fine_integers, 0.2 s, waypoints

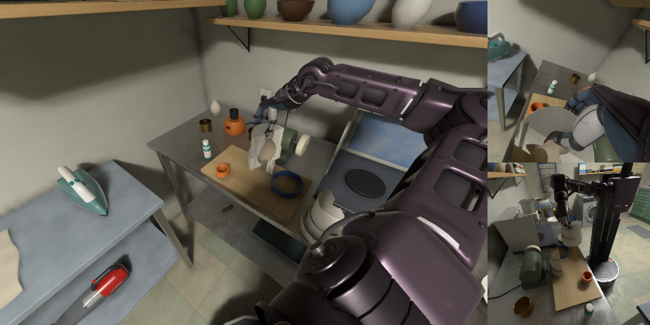R 431 -400 276, 4 25 -97, 99 -15 0, 31, tips 12 16 105, 20 59 106, 5 60 105, -9 36 47, -18 35 42. Base. Head -40 43. Camera 112 -60 572, 56 -47 -68, -64 -77 0
43091,-40040,27569,-22441,-19293,-2931,3063,1238,1622,10475,2041,5931,10553,497,5958,10540,-875,3570,4689,-1833,3529,4236,0,0,0,-6994,7512

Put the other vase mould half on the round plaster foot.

43102,-39981,27741,-22430,-19285,-2984,1509,1568,4412,9578,1882,4536,10144,507,4704,10127,-847,3549,4718,-1786,3490,4258,5921,8814,-2353,-6991,7512
